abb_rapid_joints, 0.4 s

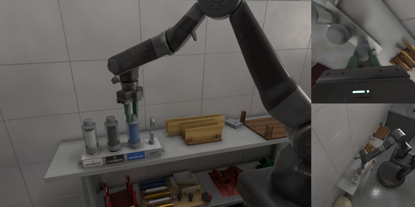R joints -57 44 67 0 69 -168, 437 453 186, 0 0 -100, 71 -71 0, 34. Torso joints 463. Base. Camera -279 491 500, 92 -18 -34, -20 -98 -3
MoveAbsJ [-56.6,44.3,66.8,0.0,68.6,-168.4], vmax, fine, tool0;
g_MoveTo 33.8;
Set_torso [463.4];
Set_base [0.0,0.0,0.0];

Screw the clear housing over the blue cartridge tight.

MoveAbsJ [-56.6,44.4,66.7,-0.1,68.6,-135.2], vmax, fine, tool0;
g_MoveTo 24.8;
Set_base [0.0,0.1,0.0];
